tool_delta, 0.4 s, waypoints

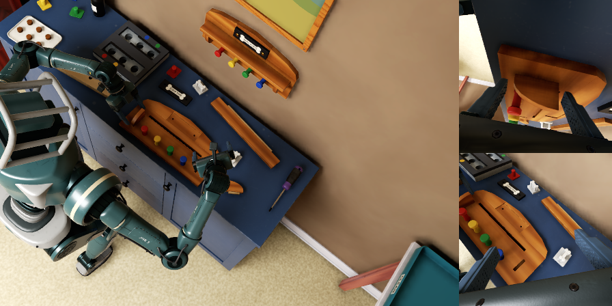R 167 1446 610, -1 64 77, 92 -29 26, 110. L -116 1622 818, 48 80 -36, 60 0 80, 80. Base. Camera 1671, 14 91 38, 99 -16 0

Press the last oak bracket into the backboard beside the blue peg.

L476501451500501500500 B500500500
